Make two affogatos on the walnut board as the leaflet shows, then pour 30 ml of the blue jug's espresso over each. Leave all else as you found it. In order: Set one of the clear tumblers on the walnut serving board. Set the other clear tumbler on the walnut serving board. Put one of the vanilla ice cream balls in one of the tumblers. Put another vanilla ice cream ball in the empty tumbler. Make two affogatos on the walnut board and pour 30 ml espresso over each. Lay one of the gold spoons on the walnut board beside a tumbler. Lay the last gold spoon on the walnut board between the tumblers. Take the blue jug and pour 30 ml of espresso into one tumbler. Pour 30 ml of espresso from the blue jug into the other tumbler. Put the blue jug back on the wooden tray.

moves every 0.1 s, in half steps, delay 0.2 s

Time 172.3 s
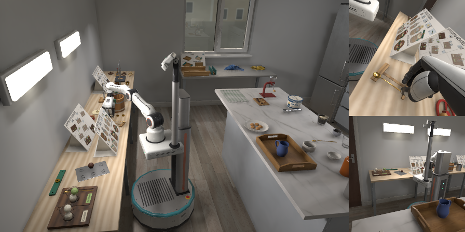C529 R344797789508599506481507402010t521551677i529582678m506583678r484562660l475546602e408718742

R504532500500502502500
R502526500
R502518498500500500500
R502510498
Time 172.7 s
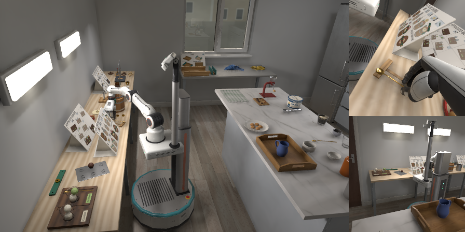C529 R345807790508600505480507402010t521551677i529582678m506583678r484562660l475546602e409721744

R502504498
hold
hold
hold
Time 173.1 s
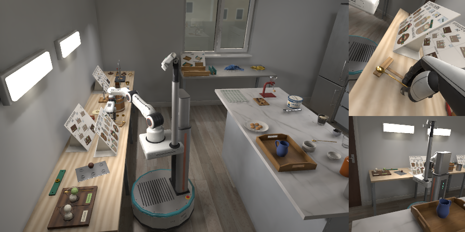C529 R345810790508600505480507402010t521551677i529582678m506583678r484562660l475546602e408723744

Rt502511497i501494498m500494497
hold
Rt501510497i500494498m500494497
Rt501509498i500494498m501494497
hold
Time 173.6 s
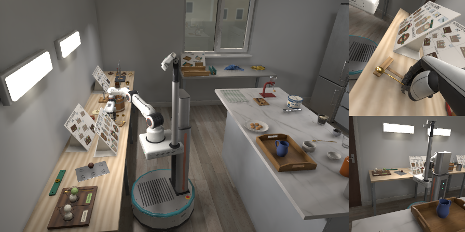C529 R345810790508600505480507402001t522557675i530579677m505579676r484562660l475546602e408723744

Rt500509497
Rm500497498
hold
Rt499510497
hold
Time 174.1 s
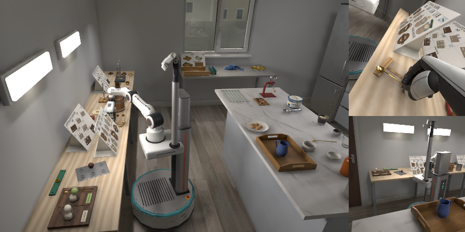C529 R345810790508600505480507402000t522557675i531578677m506577675r484562660l475546602e408723744

hold
Rt501497499i500503500m500503500
Ri499503500
Rt502498499i499503500m501503500
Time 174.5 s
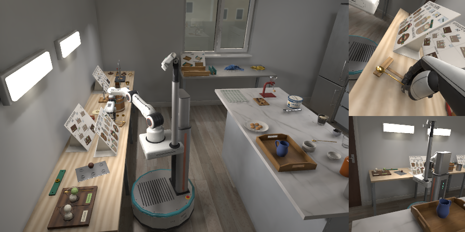C529 R345810790508600505480507402000t522557676i531579677m506578675r484562660l475546602e408723744

Rt501497500i500503500m500503500
Rt499497501m500503502
Ri500501501m499500501
Ri500498500
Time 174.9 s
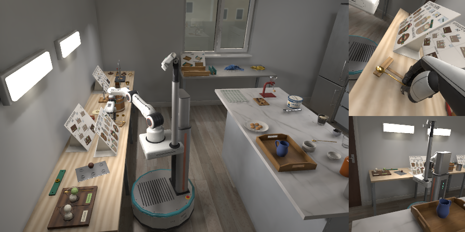C529 R345810790508600505480507402008t523553675i530583677m506582675r484562660l475546602e408723744

Rt499499501i499498500m500499501
Ri499500500
Ri500500501
Rm500501501
hold
R502500500
R502502500
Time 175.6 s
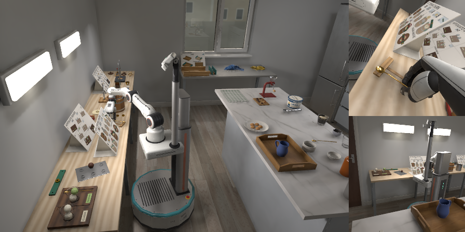C529 R345810790508600505480507402010t522551676i530582678m506583678r484562660l475546602e408723744

R502502498
hold
hold
hold
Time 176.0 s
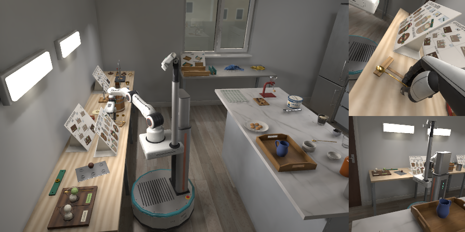C529 R345810790508600505480507402010t522551676i530582678m506583678r484562660l475546602e408723744

Rt501510498i500494498m500494497
hold
Rt501510498i500494498m500494497
Rt501511497i499494498m500494497
hold
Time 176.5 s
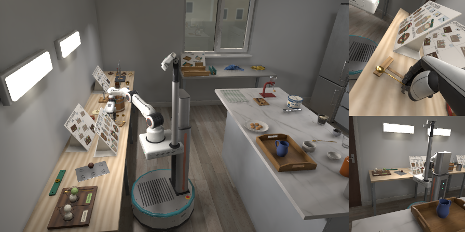C529 R345810790508600505480507402001t522556675i530579677m506579676r484562660l475546602e408723744

Rt500510497
hold
hold
Rt499510496
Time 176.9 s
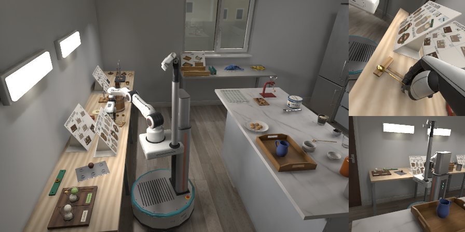C529 R345810790508600505480507402000t522557676i530579677m505578675r484562660l475546602e408723744

hold
hold
R502472498502500502500
R502442498502502504500
R499414494503506508500
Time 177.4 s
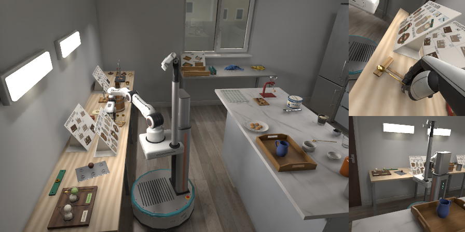C529 R345810790508600505480507402000t521557675i530579677m505578675r484562660l475546602e408723744

R501408488503508508500
R498402484503510508500
R498400480503512508500
R495400478503514510500
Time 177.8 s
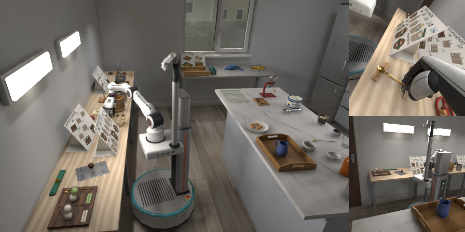C529 R345795789504600508476508403000t521557675i530579677m505578675r484562660l475546602e412710741

R495404476501512512500
R495400476501512512500
R497402478503512512500
R497402478506512513500
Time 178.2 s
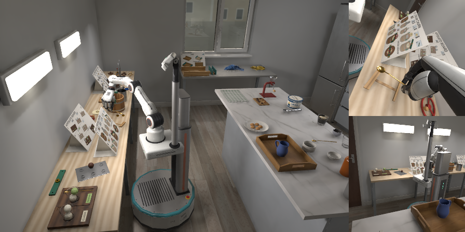C529 R343774785497599510467509406000t521557675i530579677m505578675r484562660l475546602e418694733

R497404476504512514500
R497408478504512514500
R496416482504510514500
R498430484503508512500
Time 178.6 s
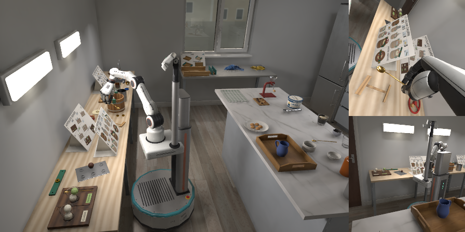C529 R342753780489598515457509410000t521557675i530579677m505578675r484562660l475546602e425681725

R498440486503508510500
R499452488503506508500
R499464490501504506500
R501480494
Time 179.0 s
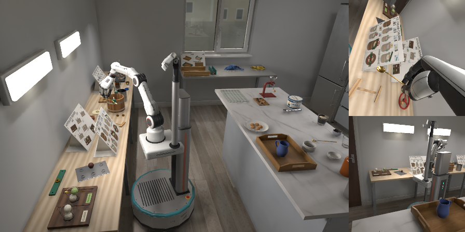C529 R341737777482596519450507414000t521557675i530579677m505578675r484562660l475546602e431674718

hold
hold
hold
B500501500
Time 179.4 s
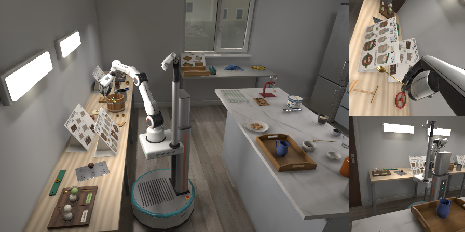C529 R340732776479596519448506415000t521557675i530579677m505578675r484562660l475546602e433673716

B501507500
B502518500
R501496494 B504531500
B505543499
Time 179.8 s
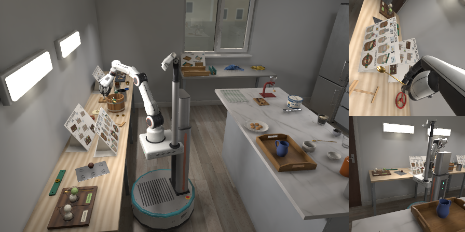C529 R340732776479596519449506414000t521557675i530579677m505578675r484562660l475546602e433673715

B507552499
R502500498502500502500 B507559499
B508561500
B508563499
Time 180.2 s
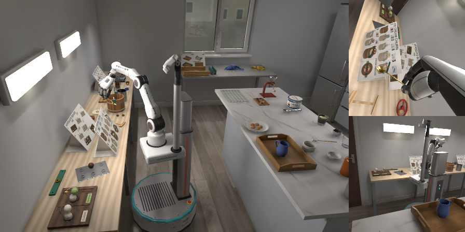C529 R344732759479596519448506415000t521557675i530579677m505578675r484562660l475546602e437673698

B507559499
B506555499
B506547500
B505536500
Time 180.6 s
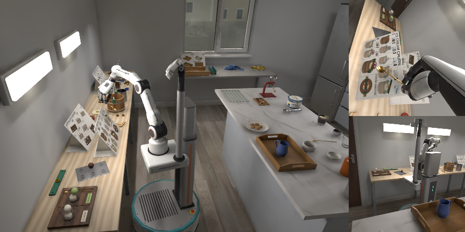C529 R350732732479596520448507415000t521557675i530579677m505578675r484562660l475546602e443672672

B503524500
B501512500
hold
hold
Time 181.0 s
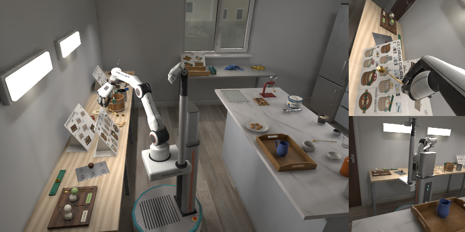C529 R354732716479596521448507415000t521557675i530579677m505578675r484562660l475546602e447672655

hold
hold
R500490466500496500500
R495486432498490498500
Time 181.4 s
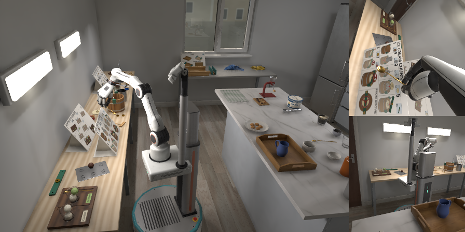C529 R354732716479596520448506415000t521557675i530579677m505578675r484562660l475546602e447672655

R490494406498486496500
R487508399495486495500
R484512391492488497500
R484508389488494500500
